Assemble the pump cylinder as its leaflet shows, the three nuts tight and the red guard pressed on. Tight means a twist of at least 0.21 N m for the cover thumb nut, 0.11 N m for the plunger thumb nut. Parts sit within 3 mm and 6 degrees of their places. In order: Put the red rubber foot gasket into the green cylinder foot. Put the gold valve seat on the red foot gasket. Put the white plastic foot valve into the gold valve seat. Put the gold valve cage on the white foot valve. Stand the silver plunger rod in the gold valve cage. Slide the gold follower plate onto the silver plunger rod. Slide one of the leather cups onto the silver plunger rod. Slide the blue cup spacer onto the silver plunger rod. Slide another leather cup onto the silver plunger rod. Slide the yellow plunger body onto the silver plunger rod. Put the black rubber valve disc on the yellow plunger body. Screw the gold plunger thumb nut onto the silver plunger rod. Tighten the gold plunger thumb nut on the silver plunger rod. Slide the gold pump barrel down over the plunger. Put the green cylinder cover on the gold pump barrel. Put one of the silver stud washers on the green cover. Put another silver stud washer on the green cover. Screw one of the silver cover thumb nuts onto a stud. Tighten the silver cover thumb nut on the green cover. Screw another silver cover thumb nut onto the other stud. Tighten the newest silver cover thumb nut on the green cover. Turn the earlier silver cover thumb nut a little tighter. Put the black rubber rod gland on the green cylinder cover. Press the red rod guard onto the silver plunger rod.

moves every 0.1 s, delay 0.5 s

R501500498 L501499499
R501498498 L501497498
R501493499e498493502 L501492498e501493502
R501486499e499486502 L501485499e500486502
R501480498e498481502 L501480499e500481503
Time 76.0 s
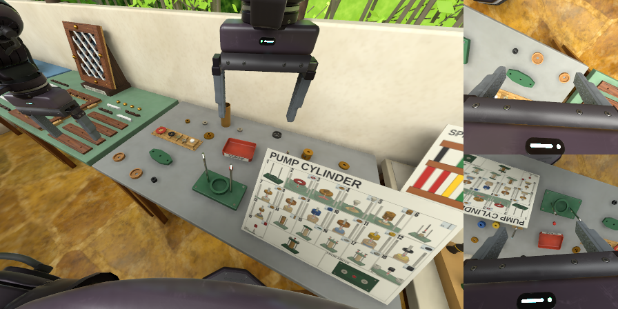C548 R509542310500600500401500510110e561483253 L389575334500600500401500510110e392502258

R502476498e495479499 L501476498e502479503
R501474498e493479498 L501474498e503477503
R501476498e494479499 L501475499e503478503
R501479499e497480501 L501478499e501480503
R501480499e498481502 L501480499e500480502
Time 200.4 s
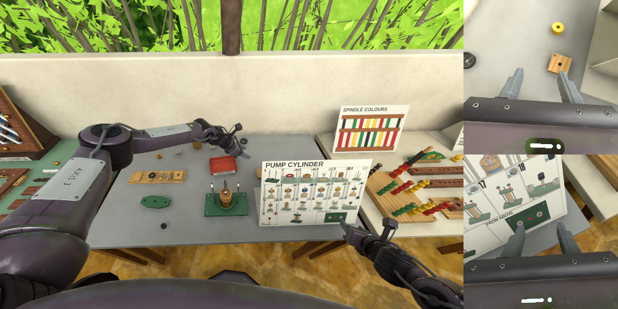C548 R612657300525571566594500465050e627552210 L518645383568571521529500404054e426565313

B531498470
B525499476
B517499483
B508499491
hold
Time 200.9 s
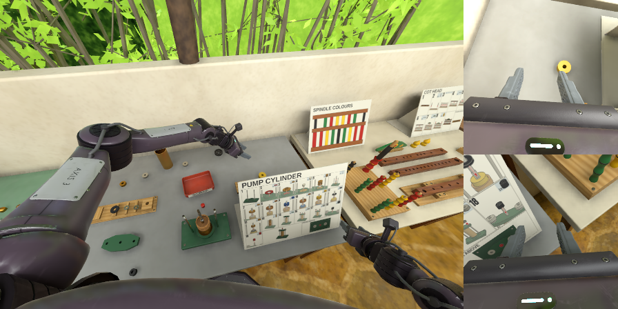C548 R611657299525571566594500465050e627551209 L518645382567571521529500404054e426565312

hold
hold
L499500500
hold
hold
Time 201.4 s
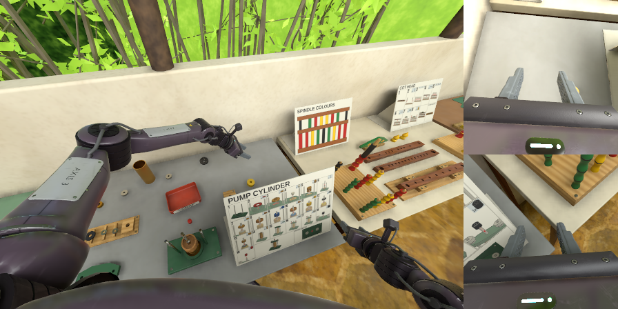C548 R611657298525571566594500465050e626551208 L517645382567571521529500404054e425565311

hold
hold
hold
hold
L500503495
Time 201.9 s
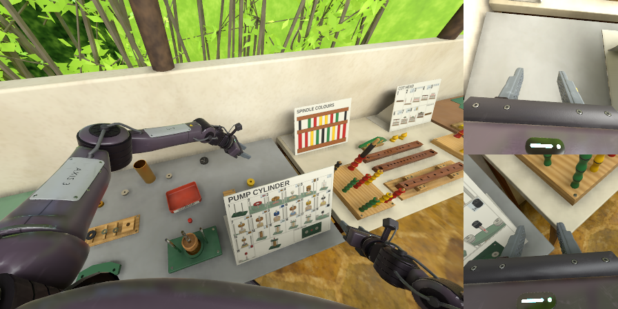C548 R611657299525571566594500465050e627552210 L517645383568571521529500404054e426565313

L501508489
L501514482
L501519476
L503525470
L504527467
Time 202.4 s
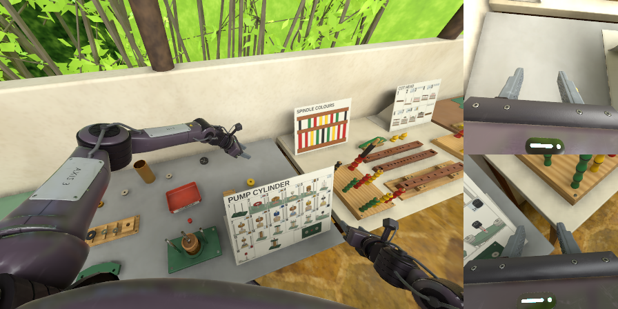C548 R611657299525571566594500465050e627552210 L517645383568571521529500404054e426565313

L503526468
L503521473500499499500
L502515481
L500510487500500500500
L499505493
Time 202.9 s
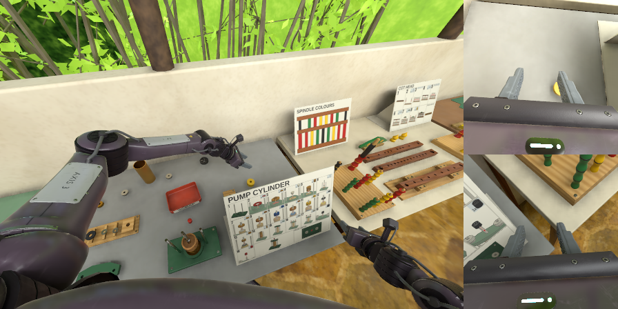C548 R611657299525571566594500465050e627552210 L519654372567571521529500404054e422569311

hold
hold
L503503501
L506509502
L507515502
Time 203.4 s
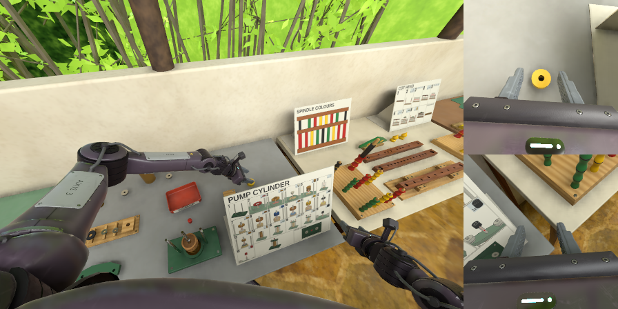C548 R611657299525571566594500465050e627552210 L521665360568571521530500405054e420576309

L507518501
L504516500
L500512499
L498505499
L498501499
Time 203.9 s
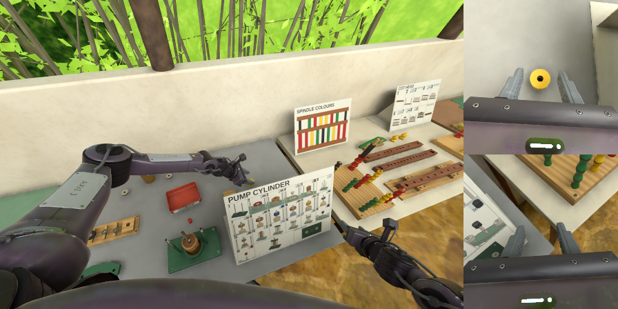C548 R611657299525571566594500465050e627552210 L522667360568571521530500405054e422577309

R499499499
hold
L499499499500500500475
hold
L499499499
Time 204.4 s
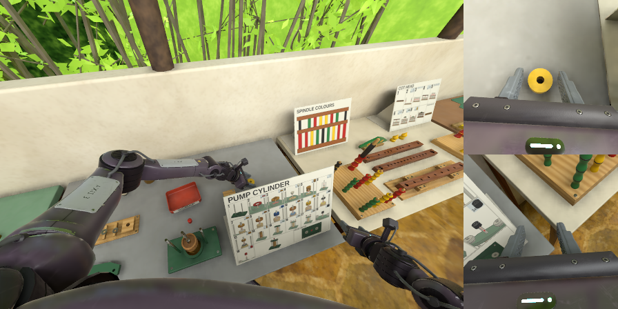C548 R611657299525571566594500465050e626552210 L524675360568571521530500404054e427582308

hold
hold
hold
L499498499
L499492499500499500500
L498484500500497500500
